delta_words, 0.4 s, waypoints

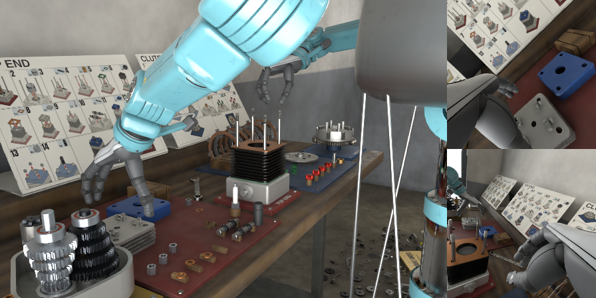R 133 129 1098, -14 86 -49, -98 -19 -5, 21, tips 15 29 125, 21 65 125, 4 65 125. L -185 264 690, 0 100 0, 83 0 -55, 96, tips 15 21 118, 21 -115 119, 4 -116 120. Base. Camera 340, 0 23 97, 100 1 0

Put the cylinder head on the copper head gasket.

R right 0 tipaway 0 close 1t501501500i500500500m500500500 L left 1 down 50t500500500i500501500 B500500500
